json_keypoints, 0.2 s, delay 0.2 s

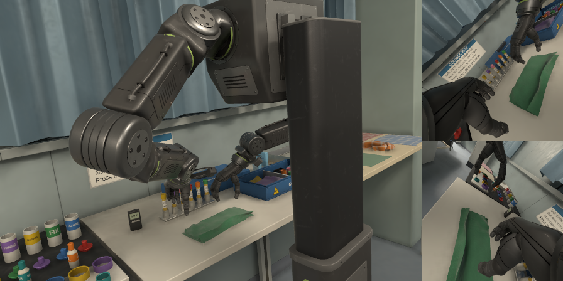R 283 -33 85, 3 5 -100, 49 87 6, 52, tips 12 7 104, 18 71 105, 3 72 105, -11 72 102, -24 74 92. L 248 166 134, 13 -6 -99, -90 41 -14, 56, tips 13 -5 105, 18 -74 105, 3 -74 105, -11 -74 103, -23 -76 91. Base. Camera -464 632 473, 76 -63 -19, -65 -75 -10
{"right": {"points": [279.1, -39.1, 204.6, 265.3, -63.7, 82.6, 300.6, -1.5, 87.1], "thumb": [12.5, 7.1, 104.3], "index": [17.9, 71.1, 105.2], "middle": [3.0, 71.7, 105.4], "ring": [-10.9, 71.6, 102.2], "little": [-23.6, 73.7, 92.1]}, "left": {"points": [232.9, 174.0, 252.4, 214.1, 182.3, 128.1, 282.7, 150.7, 139.1], "thumb": [12.6, -4.9, 104.7], "index": [17.9, -73.8, 105.2], "middle": [3.2, -73.8, 105.3], "ring": [-10.7, -74.3, 102.6], "little": [-23.0, -75.8, 91.4]}, "base": [0.0, 0.0, 0.000]}

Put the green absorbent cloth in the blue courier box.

{"right": {"points": [285.4, -13.8, 189.1, 277.6, -45.3, 68.1, 293.6, 24.8, 70.2], "thumb": [13.1, 7.7, 104.2], "index": [17.8, 70.6, 105.3], "middle": [3.0, 71.3, 105.5], "ring": [-10.9, 71.1, 102.2], "little": [-23.2, 74.2, 92.1]}, "left": {"points": [233.0, 174.3, 252.3, 214.0, 182.5, 128.0, 282.9, 150.8, 139.1], "thumb": [12.6, -4.6, 104.7], "index": [17.9, -74.0, 105.1], "middle": [3.8, -73.3, 105.3], "ring": [-10.8, -74.5, 102.6], "little": [-22.9, -75.3, 91.2]}, "base": [0.2, 0.2, 0.000]}
